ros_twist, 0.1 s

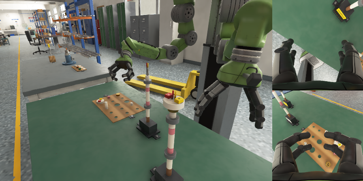R 578 33 133, 44 70 -56, 85 -53 0, 32, tips 18 -24 131, 18 24 131, -18 24 131, -18 -24 131. L 376 509 156, 15 3 -99, 82 -56 11, 126, tips 18 74 147, 18 -74 147, -18 -74 147, -18 74 147. Base. Camera 718 784 404, -27 -87 -41, -95 31 -4

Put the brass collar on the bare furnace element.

right_twist: {linear: {x: 0.032, y: -0.179, z: -0.117}, angular: {x: 0.01, y: 0.00, z: -0.60}}
right_gripper: {position: 0.032}
right_thumb: {thumb_x: 0.000, thumb_y: 0.000, thumb_z: 0.000}
right_index: {index_x: 0.000, index_y: 0.000, index_z: 0.000}
right_middle: {middle_x: 0.000, middle_y: 0.000, middle_z: 0.000}
right_ring: {ring_x: 0.000, ring_y: 0.000, ring_z: 0.000}
left_twist: {linear: {x: 0.000, y: 0.000, z: 0.000}, angular: {x: 0.00, y: 0.00, z: 0.00}}
left_gripper: {position: 0.126}
left_thumb: {thumb_x: 0.000, thumb_y: 0.000, thumb_z: 0.000}
left_index: {index_x: 0.000, index_y: 0.000, index_z: 0.000}
left_middle: {middle_x: 0.000, middle_y: 0.000, middle_z: 0.000}
left_ring: {ring_x: 0.000, ring_y: 0.000, ring_z: 0.000}
cmd_vel: {linear: {x: 0.000, y: 0.000}, angular: {z: 0.00}}
